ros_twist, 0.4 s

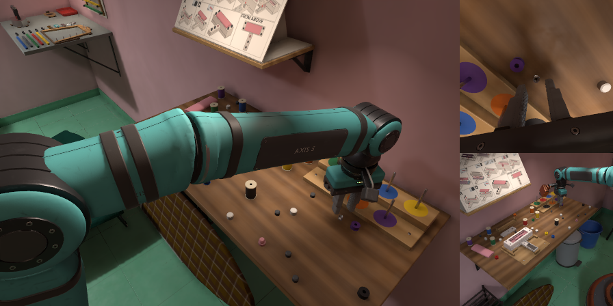R 710 -165 43, 0 0 -100, -84 54 0, 27. Camera 214 -334 588, 51 59 -63, 74 -67 -3

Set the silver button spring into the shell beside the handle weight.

twist: {linear: {x: -0.002, y: -0.002, z: -0.050}, angular: {x: -0.02, y: 0.02, z: -0.02}}
gripper: {position: 0.027}
